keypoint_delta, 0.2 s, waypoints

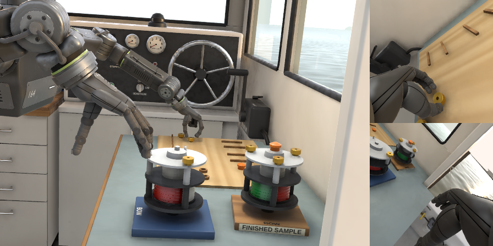R -97 198 645, 0 100 0, 97 0 23, 81, tips 13 -10 103, 18 89 104, 3 90 105, -11 90 102, -24 88 86. L 56 429 1652, 0 100 0, -95 0 -31, 28, tips 13 -20 105, 20 -60 105, 5 -60 105, -8 -34 55, -18 -33 50. Base. Camera 467, 2 23 97, 100 -7 0

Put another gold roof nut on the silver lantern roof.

R499500499 L500512500508499502492499497t500494500i500504500m500505500r500500500l499499499 B500500501
